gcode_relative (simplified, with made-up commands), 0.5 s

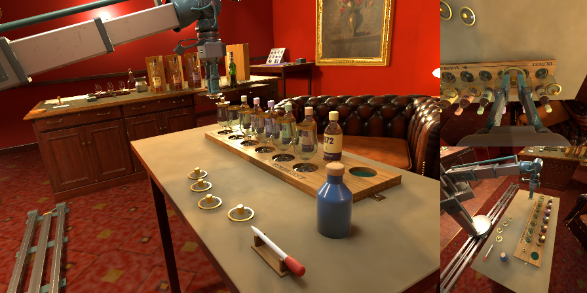R 556 -595 205, 0 0 -100, 80 59 0, 13. Base. Camera -310 -791 309, 93 21 -31, 19 -98 -9

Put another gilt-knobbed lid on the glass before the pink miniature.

G91 G1 X64.1 Y-36.5 Z-26.8 A-0.6 B0.1 C0.0 S0.0
